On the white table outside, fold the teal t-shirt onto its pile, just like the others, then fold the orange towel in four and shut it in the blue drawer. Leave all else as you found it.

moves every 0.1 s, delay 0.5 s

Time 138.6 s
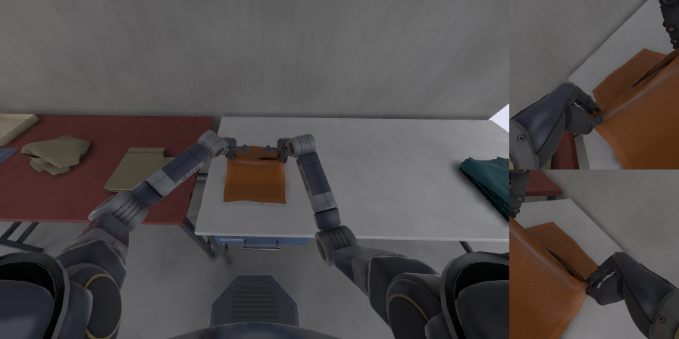C552 R530640377499600510488490599004t515533625i522553626m505552627r487547622l473549610e556623278 L475640379501600510484510402001t516464625i522447626m505450624r487453621l473451609e414602293 E500552

R500476497504500501500 L500476497504500500500e495492503
R500476497504500501500 L500476497504500500500e495490504
R501477495504500500500 L500477495503500499500
R501479493503500500500 L500479493503500499500
R500480491503500501500 L500480492504500500500
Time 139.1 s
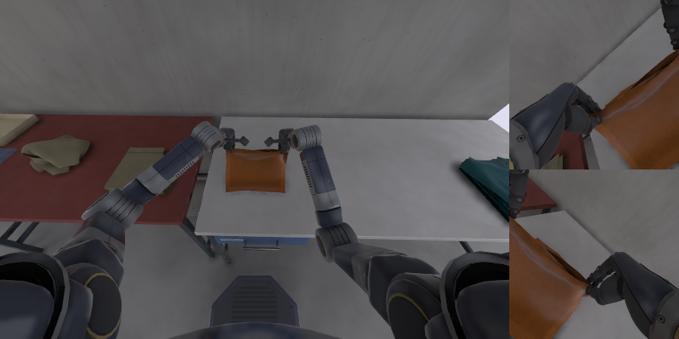C552 R530626377498599516488483598004t515534625i522553627m505552627r487547622l473549610e556622280 L475626378503599516485517403001t516464625i522447626m505449625r487453621l473451609e412599293 E500552

R500480491504500501500 L500480491503500500500
R500481491504499500500e504498503 L500480491503500499500
R500481492503499500500 L500480492503500499500
R500480492503500500500 L500480492503500500500
R500481492503500500500 L500482492503500500500
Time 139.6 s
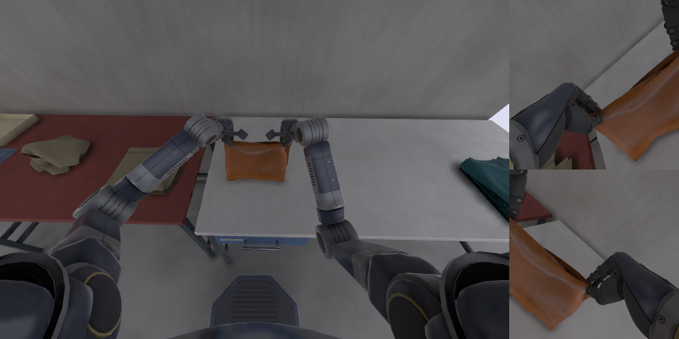C552 R530614375497597523489477597004t515534625i522553627m504553628r487547622l473549610e556620282 L475614376504597523485524404001t516464625i522447626m505449625r487453621l473451609e410596294 E500552

R501488494502500501500 L500488495e497495501
Le498496501
hold
R500500500
hold
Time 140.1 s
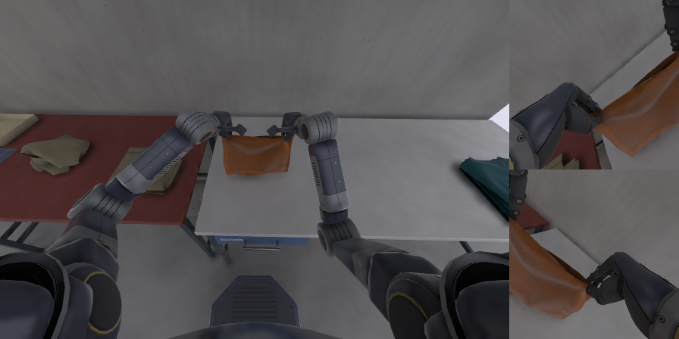C552 R529603371497595530488470595004t515534625i522554627m504553628r487547622l473549610e557619283 L475603372505596529485530406001t516464625i522446626m505449625r487453621l473451609e408594294 E500552

hold
L500499498
hold
hold
hold
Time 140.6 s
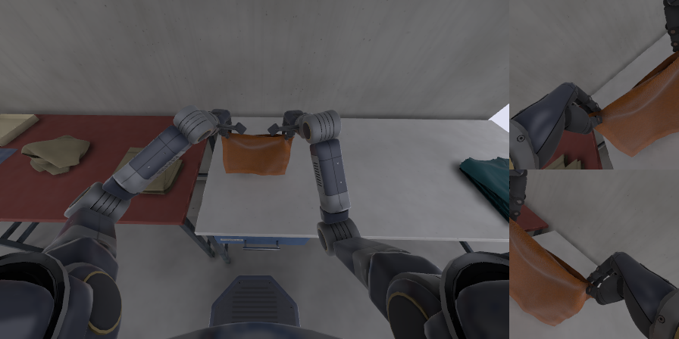C552 R529602371496595530489469595004t515534625i522554627m504553628r487547622l473549610e557619284 L475602372505595530485530406001t516464625i522446626m505449625r487453621l473451609e407593294 E500552

hold
hold
hold
hold
hold
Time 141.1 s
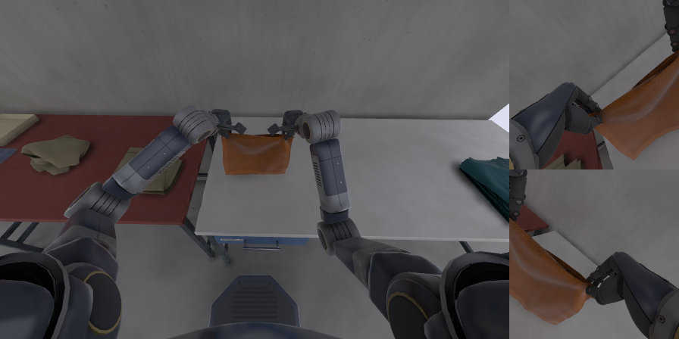C552 R529602371496595530489469595004t515534625i522554627m504553628r487547622l473549610e557619284 L475602372505595530485530406001t516464625i522446626m505449625r487453621l473451609e407593294 E500552

hold
hold
hold
hold
hold
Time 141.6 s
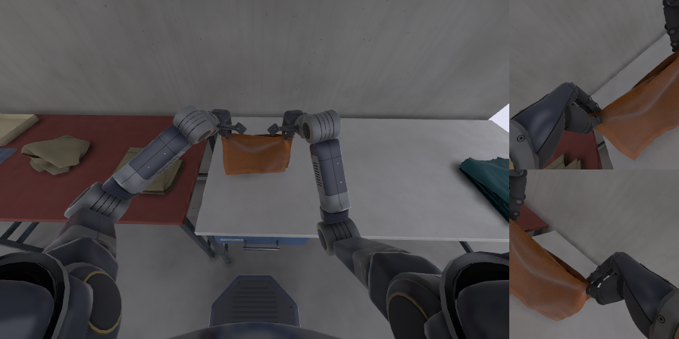C552 R529602371496595530489469595004t515534625i522554627m504553628r487547622l473549610e557619284 L475602372505595530485530406001t516464625i522446626m505449625r487453621l473451609e407593294 E500552

hold
hold
hold
hold
hold
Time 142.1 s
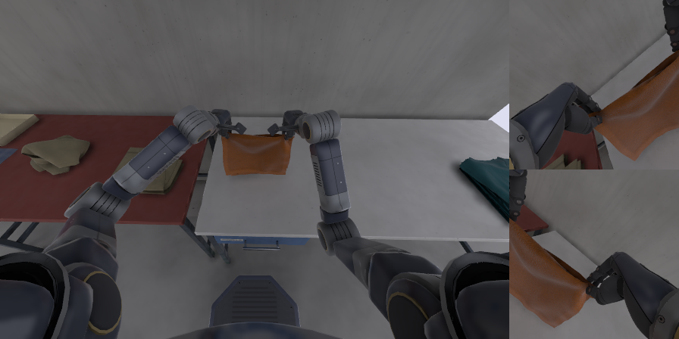C552 R529602371496595530489469595004t515534625i522554627m504553628r487547622l473549610e557619284 L475602372505595530485530406001t516464625i522446626m505449625r487453621l473451609e407593294 E500552

hold
hold
hold
hold
hold
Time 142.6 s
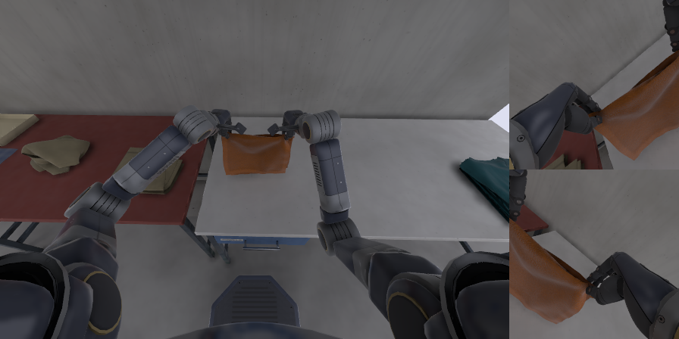C552 R529602371496595530489469595004t515534625i522554627m504553628r487547622l473549610e557619284 L475602372505595530485530406001t516464625i522446626m505449625r487453621l473451609e407593294 E500552

B499499502
B498495507
B496489516
B493482526
B490476534
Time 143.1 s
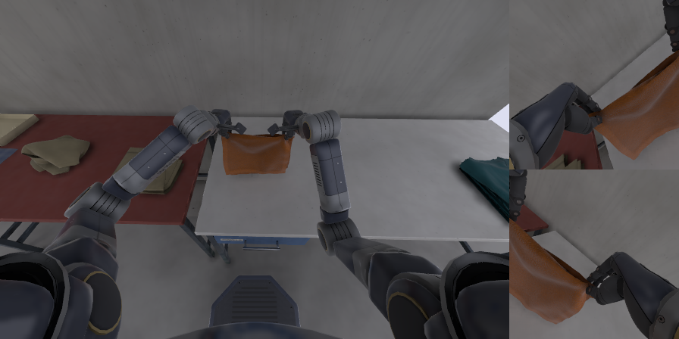C552 R529602371496595530489469595004t515534625i522554627m504553628r487547622l473549610e557619284 L475602372505595530485530406001t516464625i522446626m505449625r487453621l473451609e407593294 E500552

B488470542
B486465550
B485461557
B484457562
B483453568
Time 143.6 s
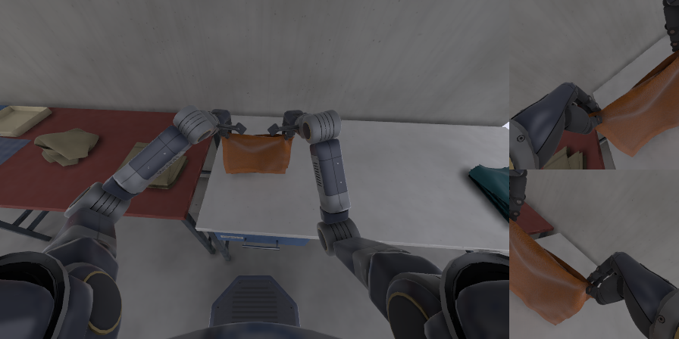C552 R530602370496595530489469595004t516534625i522554627m504553628r487547622l473549610e558619283 L475602372505595530485530406001t516464624i522446626m505449625r487453621l473451609e408593295 E500552

B482450572
B481447575
B480445578
B480445580
Rt503543476 B481445579
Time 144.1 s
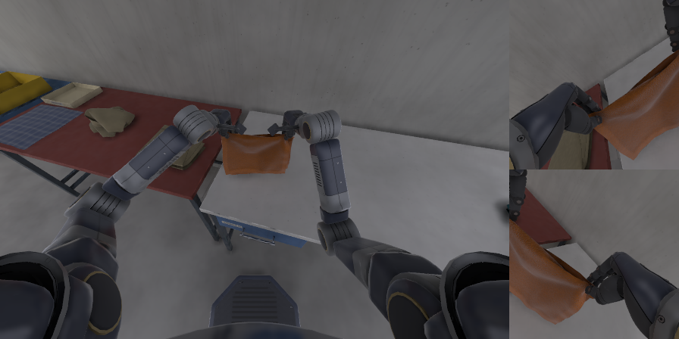C552 R530602371496595530489469595004t517534625i522554627m504552628r487547622l473549610e557619283 L475602372505595530485530406001t515464624i522446626m505449625r487453621l473451609e407593297 E500552

B481445578
B481446577
B481449574
B482452570
B484455565
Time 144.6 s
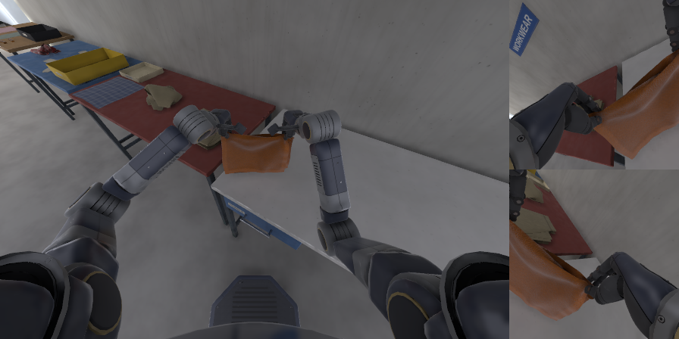C552 R529602371496595531489469594003t518534625i522554627m504551628r487547622l473549610e556619284 L475601372505595530485531406001t515463624i522447626m505449625r487453621l473451609e406593298 E500552

B485459559
B486463552
B488469545
Lm500512494 B490474538
R499499499 B492480530
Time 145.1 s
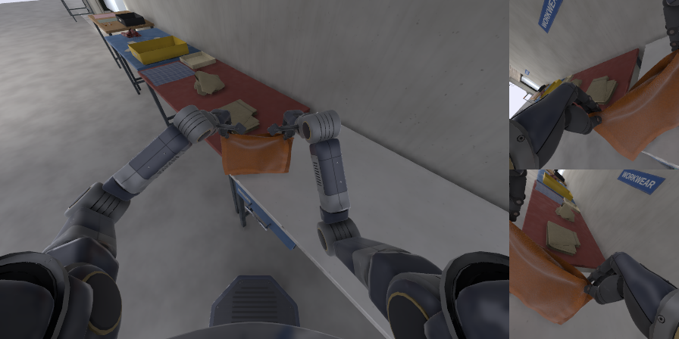C552 R529602371496595531489469594003t520535625i522555627m504550627r487547622l473549610e556619284 L475601372505595530485531406001t515463624i522447626m505449625r487453621l473451609e406593298 E500552

B494486521
Lt507458477i496527487 B496492512
hold
hold
hold
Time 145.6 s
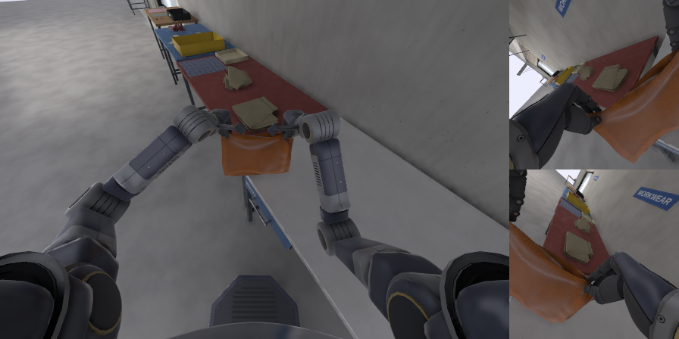C552 R529602371496595530489469594002t521535625i522555627m504549627r487547622l473549610e556619284 L475602372505595530485530406000t514463624i522447626m503449625r487453621l473451609e406593296 E500552

hold
hold
hold
hold
hold
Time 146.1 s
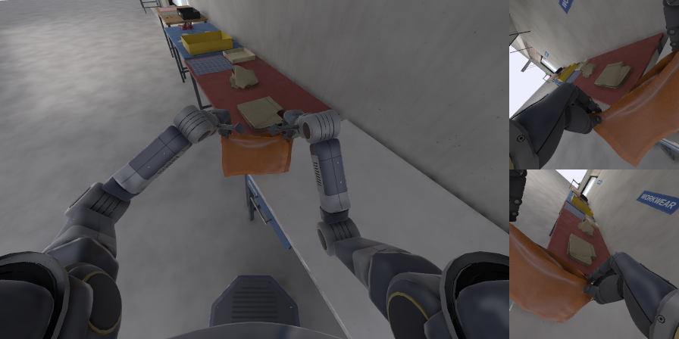C552 R529602371496595530489469595002t521535625i522555627m504549627r487547622l473549610e557619284 L475602372505595530485530406000t514463625i522447626m501449625r487453621l473451609e407593294 E500552

hold
hold
hold
hold
hold
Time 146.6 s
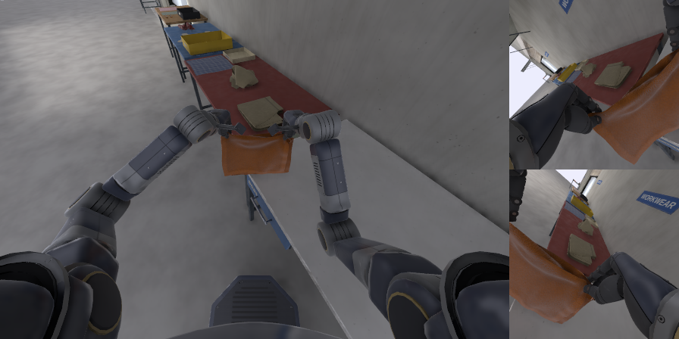C552 R529602371496595530489469594002t521535625i522555627m504549627r487547622l473549610e557619284 L475602372505595530485530406000t514463625i522447626m501449625r487453621l473451609e407593294 E500552

hold
hold
hold
hold
hold
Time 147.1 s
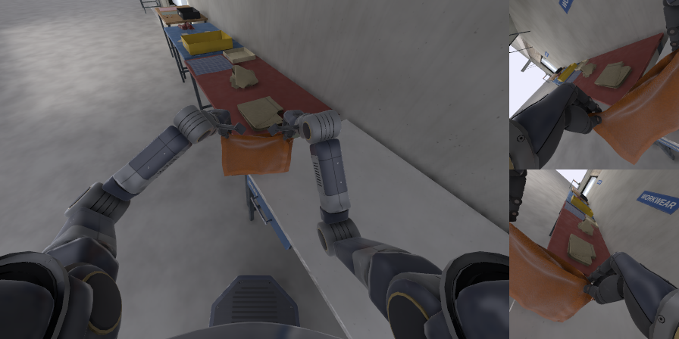C552 R529602371496595530489469595002t521535625i522555627m504549627r487547622l473549610e557619284 L475602372505595530485530406000t514463625i522447626m501449625r487453621l473451609e407593294 E500552

hold
hold
hold
R506500507500497500500 L508500502500497500500
R513502516499494500500 L515502505499494500500
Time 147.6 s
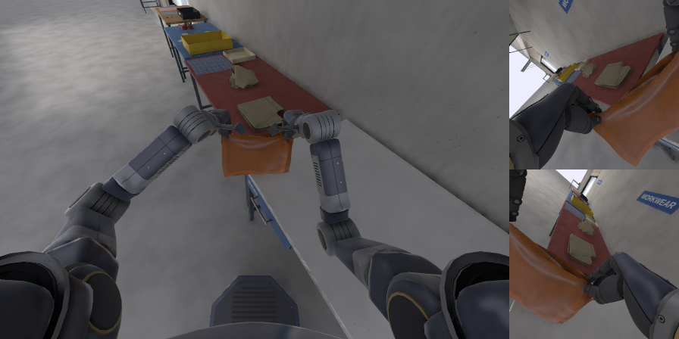C552 R529602371496595530489469595002t521535625i522555627m504549627r487547622l473549610e557619284 L475602372505595530485530406000t514463625i522447626m501449625r487453621l473451609e407593294 E500552

R516503519499493500500i496470485 L519502506499493500500
R515502519500493500500 L518502506499493500500
R515502519500493500500 L517502505500493500500
R514501518500493499500 L517502505500493500500
R513501518500493499500 L517502505499493500500
R514502518499493500500 L517502505499493500500
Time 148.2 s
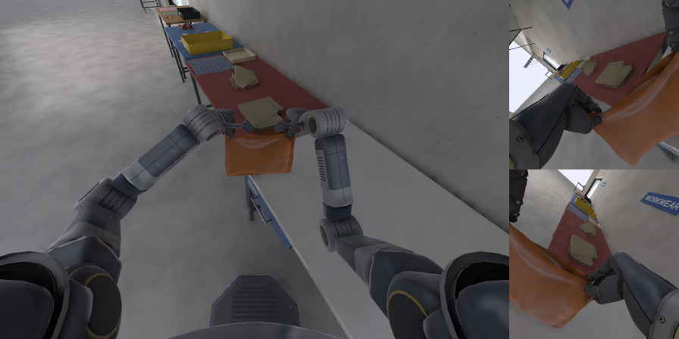C552 R533602376495596529483470594002t521535625i522555627m504548626r487547622l473549610e559618286 L479602374503596529491529405000t514463625i522447626m501449625r487453621l473451609e411593297 E500552

R514502519499493500500 L517502506499493500500e521491512
R514502518500493500500 L517502506499493500500
R514502518500493499500 L516502505499493500500
R513502518499493499500 L516502505500493500500t507458476
R513501518499493500500 L516502506500493500500m504512494
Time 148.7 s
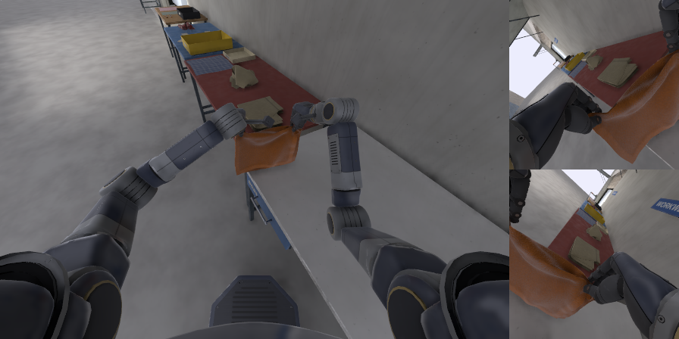C552 R540604386492596527470472591002t522535625i521555627m504548626r487547622l473549610e563613291 L489604377500596528504528404000t514463624i522447626m501449625r487453621l473451609e422591304 E500552

R514502519500494500500 L516502506499493500500
R514502519500494499500 L516502505499493500500
R513502518500493499500 L516502505499493500500m497513493
R513501518500493500500 L516502505499493500500
R513502516499494500500 L515502505500494500500
